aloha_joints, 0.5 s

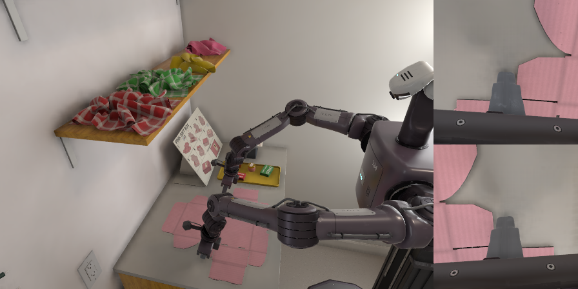R joints 95 23 -123 62 -53 7 135, 667 -206 30, 25 -1 -97, -1 -100 0, 0. L joints 95 17 -123 60 -53 8 138, 670 163 31, 25 0 -97, -1 -100 0, 0. Torso joints 755. Base. Camera 433 752 911, 22 -82 -53, -97 -23 -5
[1.655, 0.300, -2.154, 1.049, -0.929, 0.145, 2.408, 0.00, 1.659, 0.400, -2.149, 1.090, -0.923, 0.126, 2.365, 0.00, 0.755, 0.000, 0.000, 0.000]

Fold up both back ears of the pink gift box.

[1.627, 0.268, -2.212, 1.012, -0.863, 0.163, 2.432, 0.00, 1.619, 0.374, -2.181, 1.047, -0.871, 0.131, 2.370, 0.00, 0.756, 0.000, 0.000, 0.000]
